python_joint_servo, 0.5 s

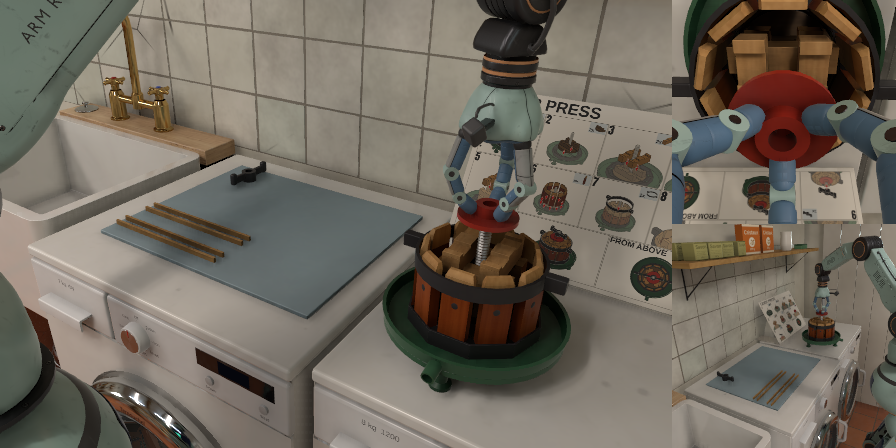R joints 33 32 80 2 64 -94, 478 -308 220, -1 -1 -100, 49 87 -1, 27, tips 0 -22 146, 19 10 146, -20 10 145. Torso joints 313. Base. Camera -161 -502 523, 74 49 -46, 55 -83 1
arm.servo_j([0.573, 0.561, 1.395, 0.040, 1.118, -1.643])
arm.gripper.move(0.027)
arm.move_thumb(0.000, -0.022, 0.146)
arm.move_index(0.019, 0.010, 0.146)
arm.move_middle(-0.020, 0.010, 0.145)
torso.move(0.313)
base.move(0.000, 0.000, 0.000)

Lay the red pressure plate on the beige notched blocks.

arm.servo_j([0.572, 0.571, 1.411, 0.041, 1.092, -1.643])
arm.gripper.move(0.012)
arm.move_thumb(0.000, -0.013, 0.142)
arm.move_index(0.007, 0.004, 0.140)
arm.move_middle(-0.007, 0.004, 0.140)
